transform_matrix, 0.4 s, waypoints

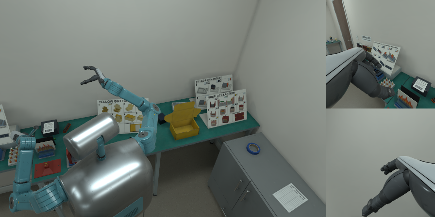R 559 -177 699, 63 76 -15, 76 -57 30, 96, tips 15 -12 123, 21 106 124, 4 106 125. L 562 233 435, 57 -35 -74, -68 -70 -19, 42, tips 15 -8 125, 16 -86 126, 6 -44 74. Base. Camera -561 192 1472, 54 -50 -68, -63 -77 6
right matrix: -0.139 0.763 0.631 0.559 0.306 -0.573 0.760 -0.177 0.942 0.299 -0.154 0.699; gripper: 0.096; thumb: 0.015 -0.012 0.123; index: 0.021 0.106 0.124; middle: 0.004 0.106 0.125
left matrix: 0.458 -0.684 0.568 0.562 -0.615 -0.705 -0.353 0.233 0.642 -0.188 -0.744 0.435; gripper: 0.042; thumb: 0.015 -0.008 0.125; index: 0.016 -0.086 0.126; middle: 0.006 -0.044 0.074
base: 0.000 0.000 0.000

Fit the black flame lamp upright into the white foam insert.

right matrix: -0.139 0.763 0.631 0.559 0.306 -0.574 0.760 -0.177 0.942 0.298 -0.154 0.699
left matrix: 0.567 -0.780 0.266 0.537 -0.788 -0.608 -0.102 0.267 0.241 -0.152 -0.958 0.303; gripper: 0.044; thumb: 0.015 -0.007 0.124; index: 0.016 -0.087 0.126
